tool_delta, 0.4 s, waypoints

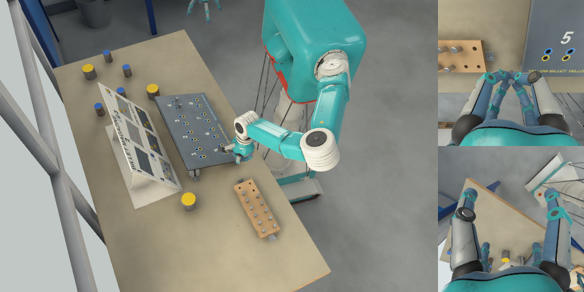R -64 1088 1428, 0 100 0, 26 0 -97, 126, tips 0 -73 123, 72 0 123, 0 72 123, -72 0 123. L 84 1212 724, -6 100 -3, -94 -5 35, 6, tips 0 10 122, 9 0 122, 0 -10 122, -10 0 123. Base. Camera 1303, 0 84 54, 100 0 0

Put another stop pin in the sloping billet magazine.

R500500500 L401613491489511500494t500487491i478500485m500521485r524500484 B500500500
